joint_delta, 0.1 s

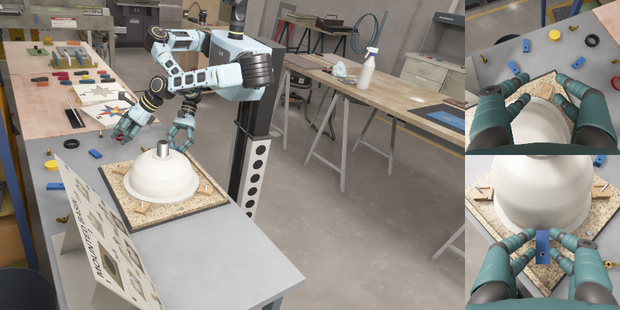R joints 96 -10 -117 105 -138 51 -2, 343 204 81, 39 50 -77, 79 -62 0, 18, tips 19 -17 131, 19 17 131, -19 18 131, -19 -18 131. L joints -52 121 40 116 -109 37 -42, 556 237 176, 59 -18 -79, -30 -95 0, 38, tips 18 27 131, 19 -27 131, -19 -27 131, -19 27 130. Torso joints 773. Base. Camera 701 1255 712, -43 -75 -50, -89 43 13

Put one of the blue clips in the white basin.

R481508489510440504534501t500500500i500500500m500492498r500508498 L500500500500500500500499t500500500i500500500m500500500r500500500
